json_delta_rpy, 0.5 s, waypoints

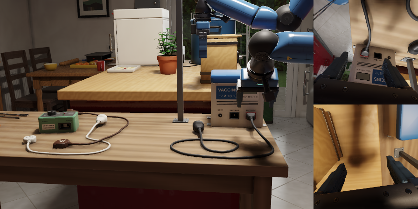R 555 -345 226, 0 0 -100, 0 100 0, 94. L 405 -1 109, -3 -64 -77, 100 -5 0, 80. Camera 572 1018 332, 12 -97 -22, -99 -12 -3

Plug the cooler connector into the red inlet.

{"right": {"position": {"x": 0.2, "y": -1.8, "z": -0.7}, "rotation": {"roll": 0.1, "pitch": 0.0, "yaw": 0.0}}, "left": {"position": {"x": 0.8, "y": 3.2, "z": 7.0}, "rotation": {"roll": 0.1, "pitch": 0.1, "yaw": -0.1}}}
